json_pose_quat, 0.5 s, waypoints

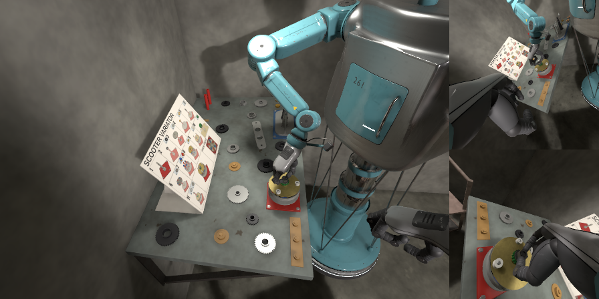R 393 5 101, 0 0 -100, 97 23 0, 7, tips 18 31 107, 18 61 108, 7 45 63. L 373 350 284, 0 0 -100, -42 91 0, 14, tips 17 -27 106, 17 -68 108, 6 -44 74. Base. Camera 692 438 757, -18 -71 -69, -93 35 -12
{"right": {"position": [0.393, 0.005, 0.101], "rotation": [0.001, -0.620, -0.784, -0.002], "gripper": 0.007, "thumb": [0.018, 0.031, 0.107], "index": [0.018, 0.061, 0.108], "middle": [0.007, 0.045, 0.063]}, "left": {"position": [0.373, 0.350, 0.284], "rotation": [0.002, -0.217, 0.976, 0.001], "gripper": 0.014, "thumb": [0.017, -0.027, 0.106], "index": [0.017, -0.068, 0.108], "middle": [0.006, -0.044, 0.074]}, "base": [0.000, 0.000, 0.000]}

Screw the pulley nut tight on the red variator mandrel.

{"right": {"position": [0.391, 0.004, 0.100], "rotation": [0.001, -0.915, -0.404, -0.005], "gripper": 0.000, "thumb": [0.018, 0.039, 0.103], "index": [0.020, 0.052, 0.104]}, "left": {"position": [0.373, 0.350, 0.283], "gripper": 0.015, "thumb": [0.017, -0.026, 0.107], "index": [0.017, -0.068, 0.107]}}
